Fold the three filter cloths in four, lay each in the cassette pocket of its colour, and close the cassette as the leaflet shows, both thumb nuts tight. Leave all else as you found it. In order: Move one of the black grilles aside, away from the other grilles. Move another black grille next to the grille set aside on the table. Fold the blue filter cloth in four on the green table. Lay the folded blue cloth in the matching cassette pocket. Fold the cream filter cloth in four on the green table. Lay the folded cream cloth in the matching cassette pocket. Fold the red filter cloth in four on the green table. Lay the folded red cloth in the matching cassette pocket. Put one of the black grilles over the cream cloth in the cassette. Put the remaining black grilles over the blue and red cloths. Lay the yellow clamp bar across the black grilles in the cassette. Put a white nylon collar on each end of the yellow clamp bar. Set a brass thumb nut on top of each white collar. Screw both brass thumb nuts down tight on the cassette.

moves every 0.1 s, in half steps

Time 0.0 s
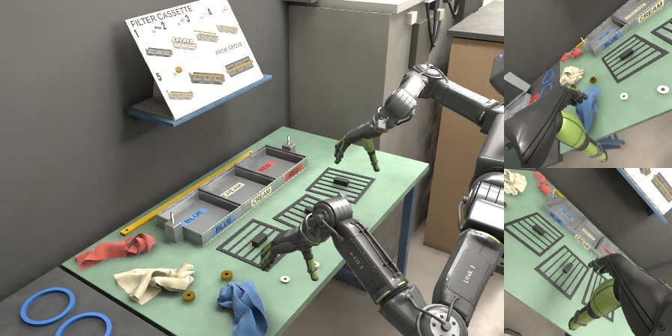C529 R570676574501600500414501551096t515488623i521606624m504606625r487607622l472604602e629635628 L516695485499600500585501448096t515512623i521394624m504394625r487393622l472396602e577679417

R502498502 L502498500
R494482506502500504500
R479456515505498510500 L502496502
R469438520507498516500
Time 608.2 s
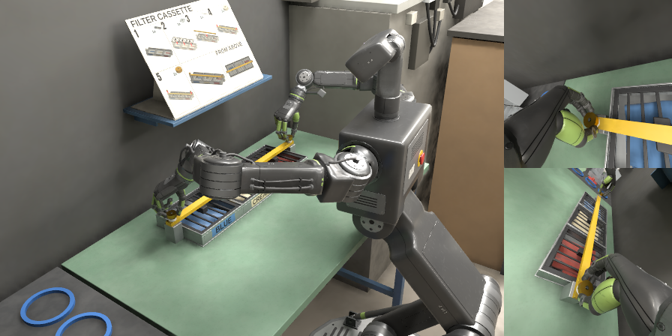C529 R527705686500600499427499432022t516528624i523565624m506566624r490540563l479540557e615657689 L433703563500600500600500497023t516472624i524434624m506434625r490460563l479461557e479635491

R500496498500532500500t502526491r500500497l500500498 L500496498500530500500t501482495r500500497l501499498
R500496498500534500500t501519494i499491498m499490497r500500497l500500498 L500496498500536500500t501483495i499508498m500509497r500500497l501499498
R500496498500534500500t501517495i499493498m500492497r500500497l500501498 L500498498500536500500i499507498r500500497l500500498
R500496500500536502500t501514496i500494498m500493497l500501498 L500498498500534500500t500483495l500500498
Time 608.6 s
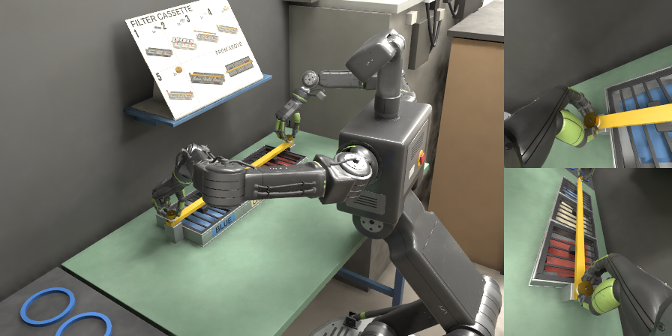C529 R527705686500600499413500451022t515528624i523564625m506566625r490540560l479540554e620655689 L433703563500600499596500472023t516473624i524435625m506434625r490460560l479460554e480637486

R500496500500536502500t501513497i500495499m500493498r500501497l500501498 L500498498502534500500m500508497r500499498l500500498
R500496498500534500500t500512497i499496499m500494498l500501498 L500498498502534500500t500481494i499508498m500509497r500499498l500499498
R500496498500534500500t500511497i499496499l500501498 L500498498500534500500t501478493i499509498m500510496e507502486
R500498500500534500500m500494498r499501499 L500498498500534500500t501475491i499510497m500512495r499499499
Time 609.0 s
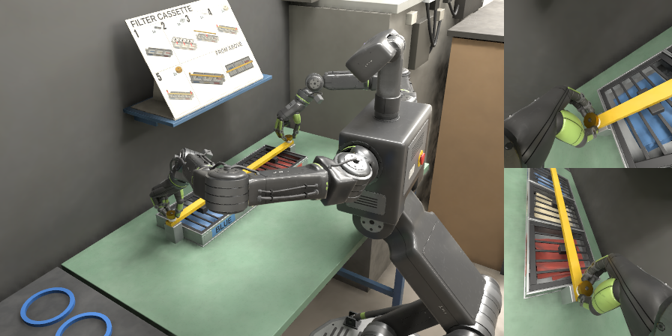C529 R527705686500600499402499479023t515527624i524565625m506566625r490541557l478542551e625655688 L433703563500600499584500446023t516473624i524435625m506434625r491459557l479459552e482638481

R500498500502534500500t501511497 L500498498502534500500t501476492l500499499
R500496500502536500500r499502499 L500498498502536500500m500511496r499499499
R502496500500536500500t502514496i499495498m500493497 L500498500500536500500t500477492i498509497r500498499
R502496500500534500500t502516496i499494498m500492497 L500498500500534500500
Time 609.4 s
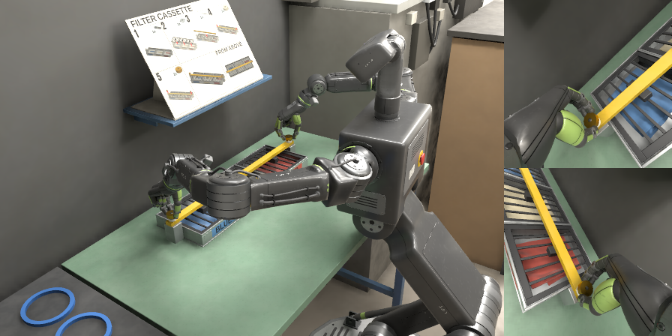C529 R527705686500600500400500505023t515527624i524565625m506566625r490543556l478542551e627655687 L433703563499600499567500426023t515473624i524436625m507434625r490457556l478458551e483640479

R502496500500534500500t502517495i499493498m500491497 L500498498500534500500t500479493i498507498m499509497
R500496500500536502500t502518495i499492498m499490497e498494502 L500498498502534500500i499507498
R500496500500536500500 L500498498502534500500
R502496500500536500500 L500498500500536500500
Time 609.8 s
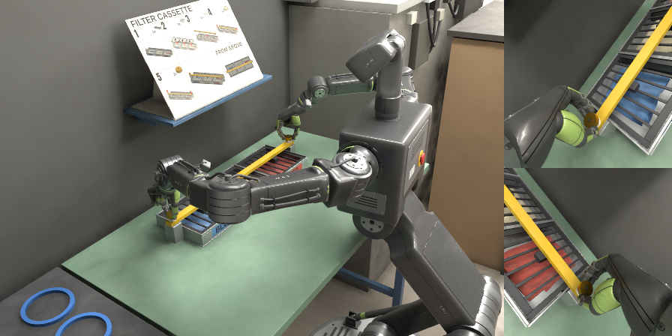C529 R527705686500600500405500531023t515527624i524564625m506566626r490543556l478542551e627654687 L433703563499600500546501411023t515473624i524435625m506434625r490457556l478458551e483642478

R502496500500536500500m500490496 L500498500500536500500e495508508
R502496500500534500500 L500498500500534498500
R502496500500534500500 L502498500500534498500
R502498500500536500500t502517495i498493498 L502498500500536500500t499480494
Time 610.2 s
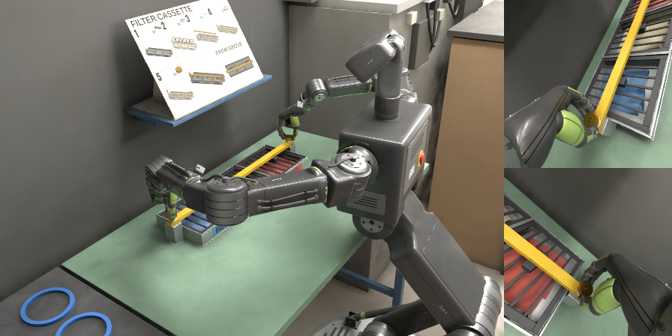C529 R527705686499600500416499554023t514528624i524564625m506566626r490543556l478542551e624654688 L433703563499600500521500402023t516473624i524435625m506434625r490457556l478458551e482645480

R502496500500536500500t503516496i498494499m499491497 L502498500500536500500
R502496500500534500500t503515496 L502498500500534500500
R502498500500534500500i499494498e472492506 L502498502500534498500
R504498500500536500500t504514497i499495498m500491497 L502498502500536498500
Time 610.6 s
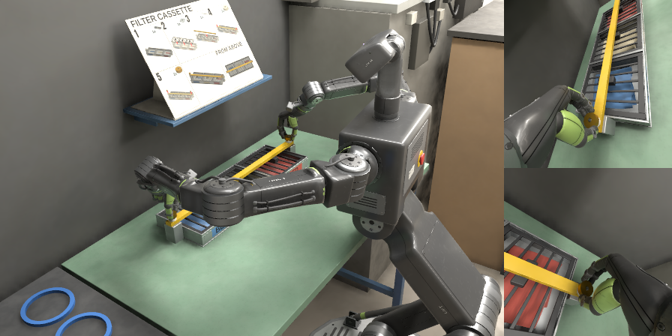C529 R526705686499600500433499574023t513528624i524564625m506567626r490543556l478542551e619654689 L433702563500600500495500400023t515473624i524435625m506434625r490457556l478458551e480647484

R504498500500536498500t505512497i499496498m500493497 L502498502500536500500
R504498500498536498500i499496499m500492497 L502498502500534500500e488502531
R504498500498536500500t505511497 L502498502500534498500
R504498500500536500500t505513497i499495499m499489496 L502498502498536498500
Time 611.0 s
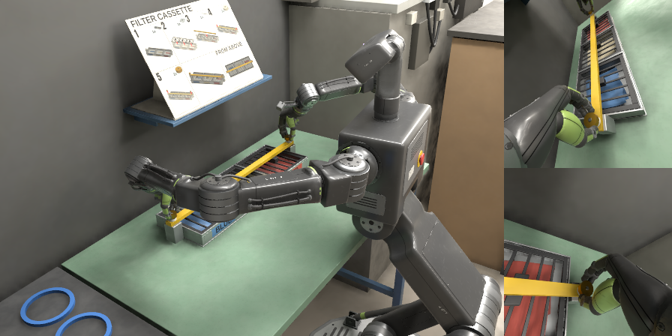C529 R526705686499600500454499589023t514528624i524564625m507568626r490543556l478542551e613654689 L432703563500600501470501405023t516473624i524435625m506434625r490457556l478458551e477648490

R504498500500536498500t505514497 L502498502498536500500
R506498500500536498500 L502498502500536500500
R506498500500528498500t506514497 L504498502500528500500t499479493i499509497
Rt507512497m499490497
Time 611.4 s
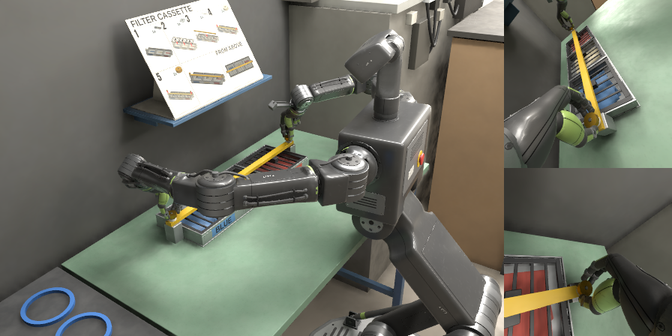C529 R527704686500600501475499597023t514528624i524566626m506566625r490543556l478542551e606654690 L432703563499600501450500414023t516473624i524435625m506434625r490457556l478458551e475650497

Rt507511497m500492497
Rt506510497i498494498m500495498 Lt498478493m500510496
Ri499495498
Rt502505499i499497499m500498499 Lt499488497i499504499m500505498
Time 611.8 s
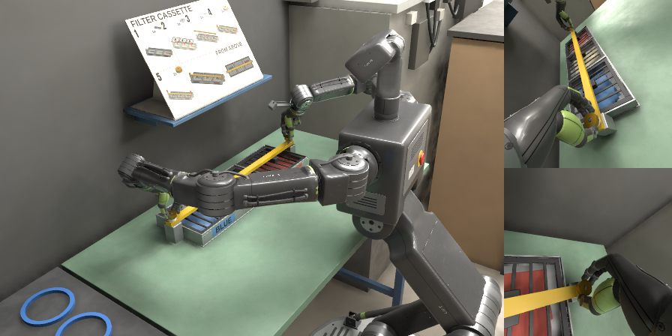C529 R527705686500600501475499597024t515527624i524567625m506566625r490543556l478542551e606654690 L432703563499600501449500414023t516473624i524435624m506434625r490457556l478458551e475650497

Rt500500501i501500500m499500500 Lt501500500i500499500m499500500
Rt500498500i500502500m500502500 Lt500502500i500498500m500498500
Rt500496500i500504500m500504500 Lt500504500i500496500m500496500
Rt501490500i500510500m500510500r500499502l500499501 Lt499509500i500490500m500489500r500501502l500501501
Rt501490500i500510500m500511500r501497503l500500503 Lt499510500i500491501m500490500r500503503l501503503
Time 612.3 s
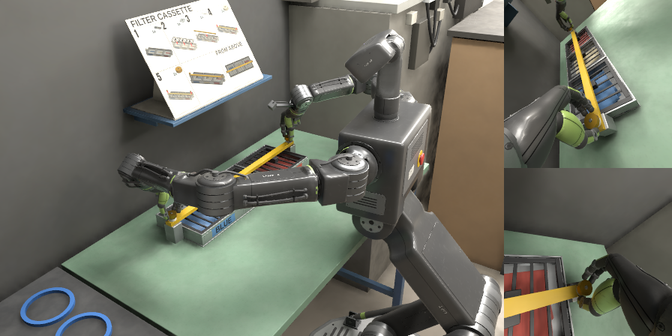C529 R527704686500600500475500597034t514523625i524571625m506571625r490543556l478542551e605654690 L432703563499600501449500414033t516478624i524430625m506429625r490457556l478458551e475650498

Rt500493500i499506500m500507500r500498506l500499503 Lt499507500i500493501r500501505l500501504
Rt500498500r500499504l501498506 Lt500502500r500501503l500501503
L502498498r500500502l500499504
Rr500501504l500500503 Lt500499500r500499504l501501504
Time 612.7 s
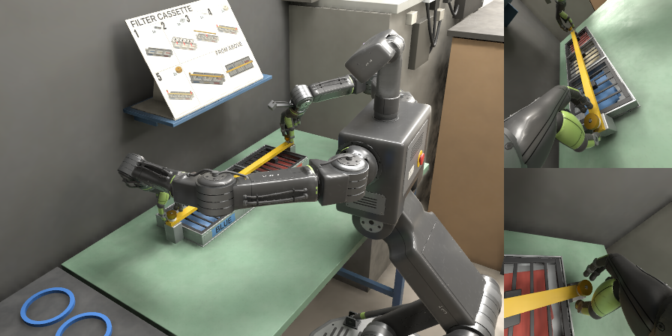C529 R527705686500600500475500597047t515516625i524578625m506578625r490540562l478539557e605654690 L433703563499600500449500414047t515484624i524423626m506423625r490459561l478460555e475650498

Rl500500502 Lr500500504l501501504
R502500500r500500502
R502500500500494500500r500500502 L502500500500492500500
R502498500500480500500r500499501l501500501 L502500500500478500500r500501501
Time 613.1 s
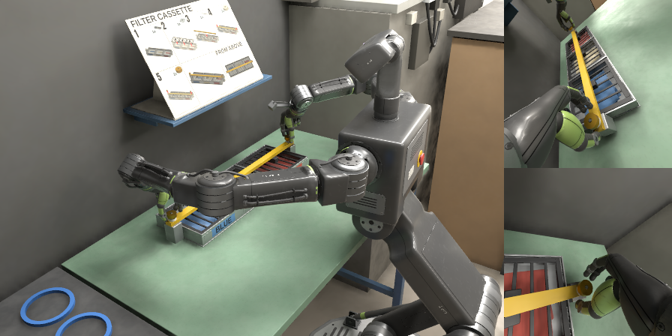C529 R527705686500600500473500596046t515516625i523578625m506578625r490541565l478539559e606654690 L433703563500600500451500413046t515484624i524423626m506423625r490459565l479461559e475650497

R502498498500468502500 L502498498500470500500
R502498498500464502500 L502496498500466500500r500501501e510490469
R502498500500464500500 L502496498500466500500r500500501
R502498500500466500500 L502496500502466502500
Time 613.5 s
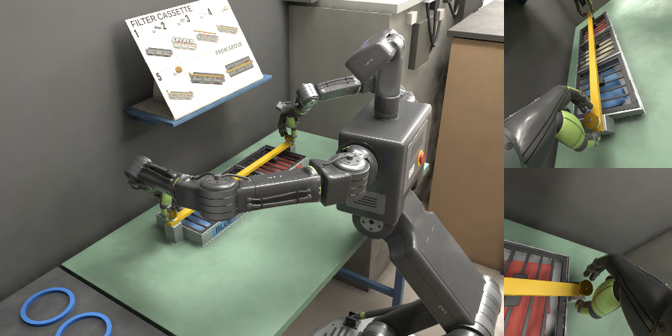C529 R527705686500600500450500587046t515516625i523578625m506578625r490540566l479539560e613654689 L432703563500600500474500403046t515484624i524423626m506423625r490460566l479461559e477648490

R502498500500466500500 L502500500502466502500
R502496500500466500500 L502498500500464500500
R502496500500466502500 L502496500500464500500
R502498500500466502500 L502496500500466502500e511486479
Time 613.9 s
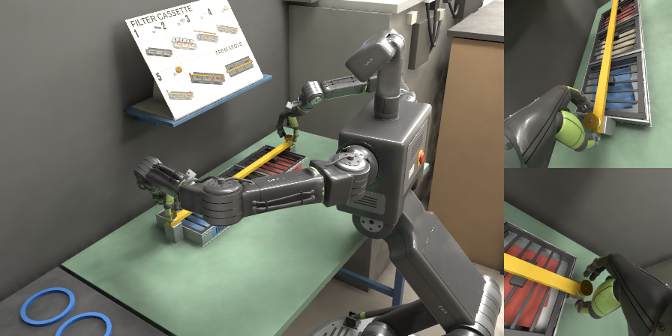C529 R527705686500600500429500571046t515516625i523578625m506578625r490540566l479539560e619654689 L433703563500600500500500400046t515484624i524423626m506423625r490460566l479461559e479647484

R502498500500466500500 L502498498500466502500
R502498500500466500500 L502498498500466500500
R502498500500466500500 L502498498500466500500
R502498498500466500500 L500496500500466500500
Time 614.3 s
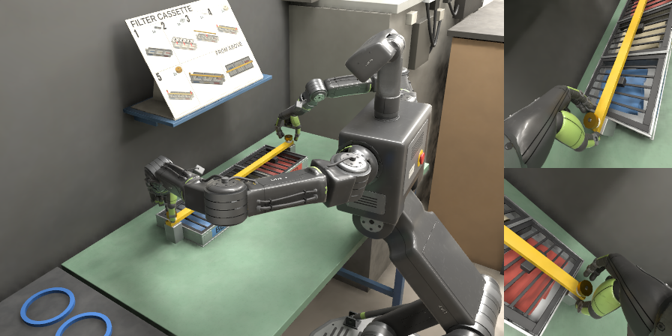C529 R527705686500600500413500550046t515516625i523578625m506578625r490540566l479539560e624654688 L433703563499600500526500403046t515484624i524423626m506423625r490460566l479461559e482644480

R502498500500466502500 L502498500500466500500e507482491
R502498500500466502500 L502498500500466500500
R502498500500466500500 L502496498500466502500
R500498500500466500500 L500496498500464502500
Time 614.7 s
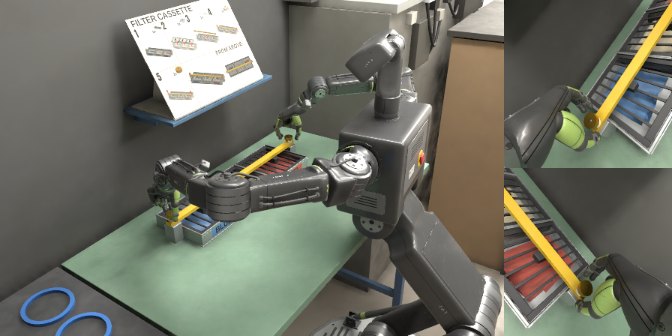C529 R527705686499600500404499526046t515516625i523578625m506578625r490540566l479539560e627654687 L433703563499600500549500413046t515484624i524423626m506422625r490460566l479461559e483641479

R500498500500464500500 L500498500500464500500
R502498498500464500500 L502500500500466500500e500482506
R502498498500466500500 L504498500500466500500
R502498500500466500500e494494502 L504496500500466500500e496500506
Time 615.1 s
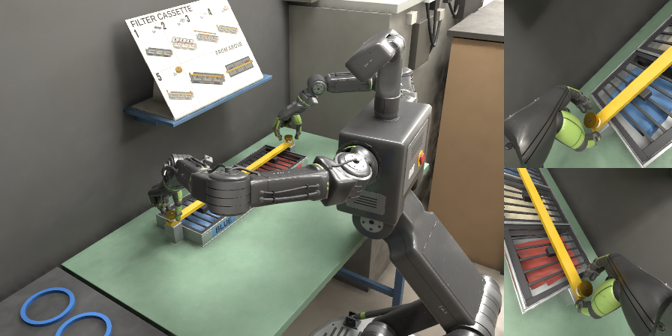C529 R527705686500600500400500500046t515516625i523578625m506578625r490540566l479539560e627654687 L433703563499600500570500429046t515484624i524423626m506423625r490460566l479461559e483638479

R502498500500466500500 L502498500500464500500
R502496498500466500500 L500500498500464500500
R502498498500464500500 L500498500500466500500
R500498498500464500500 L502496500500466500500
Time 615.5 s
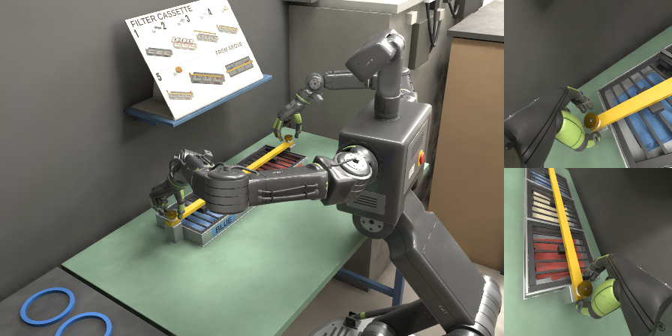C529 R527705686500600499403499474046t515516625i523578625m506578625r490540566l479539560e625654688 L433703563500600500586500450046t515484624i524423626m506422625r490460566l479461559e482638481

R502500498500466500500 L502496498500464500500
R502498498502466500500 L502498498500466500500
R502498500502466500500 L502500500500466500500
R502498500500466500500 L502498500500466502500
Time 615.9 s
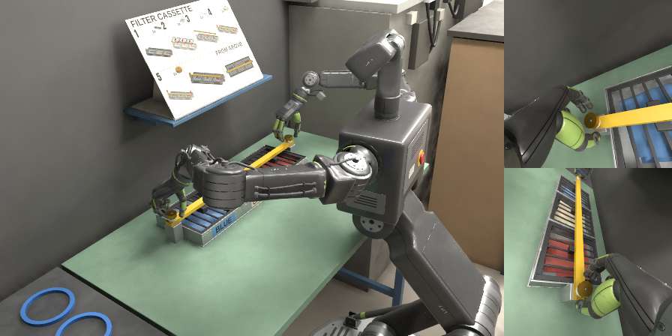C529 R527705686500600500413500450046t515516625i523578625m506578625r490540566l479539560e620655689 L433703563500600500597500474046t515484624i524423626m506422625r490460566l479461559e480637485

R500498498500464500500 L502498500500466502500
R502498498500464500500 L500498498500466500500
R502498498500474500500 L500498498498472500500e494488524
R502496498500488500500
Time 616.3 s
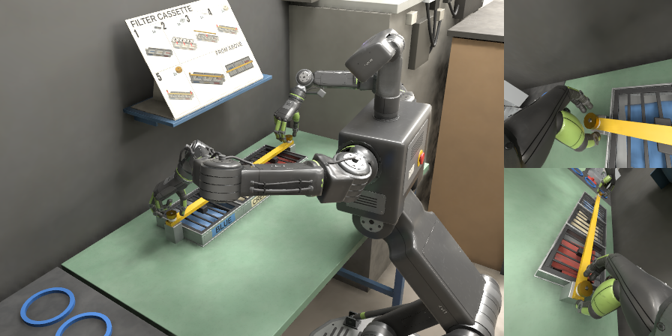C529 R527705686500600499428499431046t515516625i523578625m506578625r490540566l479539560e615656689 L432703563500600500600500498046t515484624i524423626m506422625r490460566l479461559e479636491

R502496498
hold
L502498498
Rt500512500i500488500m501488500 Lt500488500i499512500m500511500
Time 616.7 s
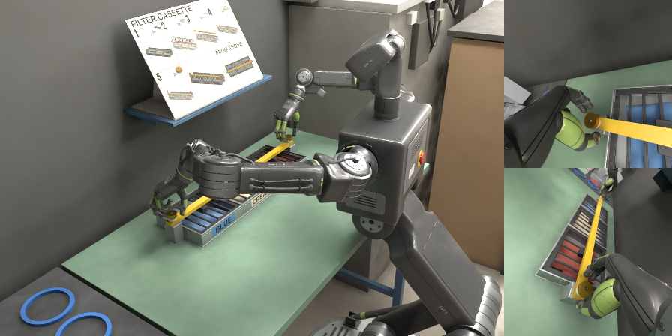C529 R527705686500600499429499430046t515516625i523578625m506578625r490540566l479539560e615656689 L433703563499600499600501499046t515484624i524423626m506422625r490460566l479461559e479636491

hold
Rt500508500i500492500m500492500 Lt500489500i500507500m500511500
Rt501508498i500497499m500497499l500500499 Lt500497500i500504500
R500498498t501516495i499494498m499495497r500500497l500500497 Lt501496499i500505499m500501499
